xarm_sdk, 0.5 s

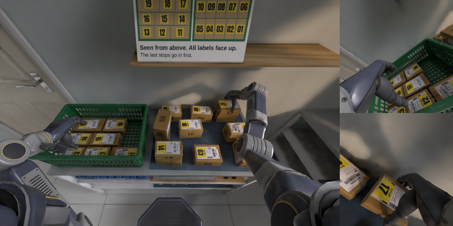R 690 -389 151, 1 1 -100, 100 4 1, 96, tips 15 -17 121, 21 106 124, 4 102 125, -13 101 121, -28 100 105. L 386 384 279, 25 0 -97, -97 -1 -25, 92, tips 15 6 124, 21 -100 125, 4 -100 125, -12 -101 121, -28 -99 105. Base. Head 0 50. Camera 111 0 749, 64 0 -77, 0 -100 0
right.set_servo_cartesian([690.1, -389.4, 150.8, 179.7, -0.4, 92.1])
right.set_gripper_position(850)
right.move_thumb(14.9, -16.7, 120.9)
right.move_index(20.8, 105.7, 124.2)
right.move_middle(3.8, 101.6, 125.1)
right.move_ring(-12.5, 101.3, 121.2)
right.move_little(-27.6, 99.7, 104.8)
left.set_servo_cartesian([385.9, 383.7, 279.0, -165.8, 0.0, -89.4])
left.set_gripper_position(812)
left.move_thumb(15.2, 6.5, 124.3)
left.move_index(20.8, -100.2, 125.5)
left.move_middle(3.8, -100.4, 125.5)
left.move_ring(-12.5, -100.7, 121.4)
left.move_little(-27.8, -98.5, 105.4)
base.move(0.0, 0.0, 0.0)
head.move(0.0, 49.9)

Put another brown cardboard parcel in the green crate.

right.set_servo_cartesian([689.9, -389.3, 151.2, 179.6, -0.4, 92.1])
right.set_gripper_position(772)
right.move_thumb(15.0, 13.9, 126.5)
right.move_index(20.8, 91.7, 127.5)
right.move_middle(4.2, 95.4, 126.3)
right.move_ring(-12.6, 96.5, 122.1)
right.move_little(-27.7, 99.4, 105.4)
left.set_servo_cartesian([385.5, 383.9, 279.2, -165.8, 0.1, -89.4])
left.set_gripper_position(810)
left.move_thumb(15.1, 6.5, 124.3)
left.move_index(20.7, -99.6, 125.3)
left.move_middle(3.9, -100.0, 125.5)
left.move_ring(-12.4, -101.4, 121.4)
left.move_little(-28.1, -99.7, 104.9)
